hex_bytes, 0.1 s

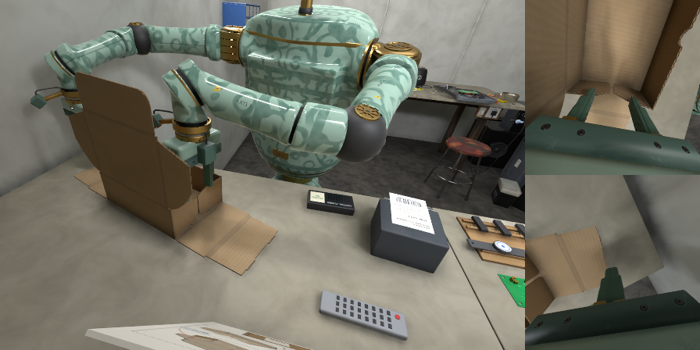R -459 346 676, -1 100 1, -85 -1 53, 0. L -120 328 459, -1 100 0, 54 0 84, 61. Base. Camera 414, 3 53 85, 100 -6 0

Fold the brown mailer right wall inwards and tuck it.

800800800800800800FFF8008008008008008006ED800800800
